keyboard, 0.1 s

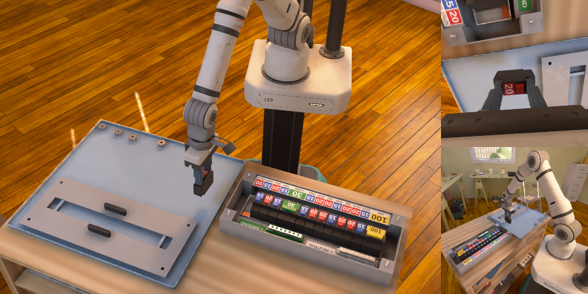R -65 1070 1037, -1 100 0, -46 0 -89, 39. Base. Camera 2003, -1 68 73, 100 2 0

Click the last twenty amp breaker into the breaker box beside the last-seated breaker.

> d25 r2 s5 q1 x39
